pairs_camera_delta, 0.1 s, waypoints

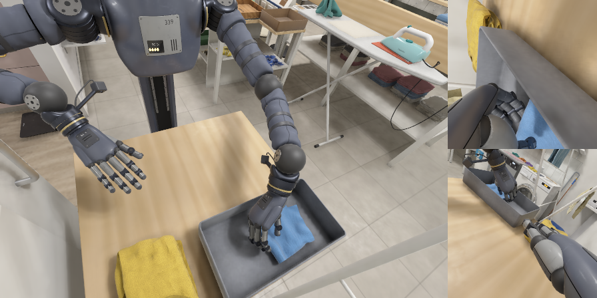R -270 47 550, 15 62 77, 75 44 -50, 29, tips 55 104 74, 27 144 97, 5 153 102, -18 145 98, -40 121 88. L 122 234 549, 32 88 34, 89 -40 20, 31, tips 15 -24 124, 21 -70 125, 4 -70 125, -13 -69 121, -28 -72 110. Base. Camera 1389, 12 -62 -77

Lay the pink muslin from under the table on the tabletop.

R: position x=+0 y=+0 z=+1 grip=+1 thumb thumb_x=+0 thumb_y=+0 thumb_z=+0 middle middle_x=+0 middle_y=-1 middle_z=+1 ring ring_x=+0 ring_y=+0 ring_z=-1 little little_x=-1 little_y=+2 little_z=-3 | L: position x=-5 y=+1 z=-3 grip=+1 thumb thumb_x=+0 thumb_y=+1 thumb_z=+0 index index_x=+0 index_y=-1 index_z=+1 middle middle_x=+0 middle_y=+0 middle_z=+0 ring ring_x=+0 ring_y=+0 ring_z=+0 little little_x=+0 little_y=+0 little_z=+0 | base forward=+1 left=+0 turn_left=+0.0
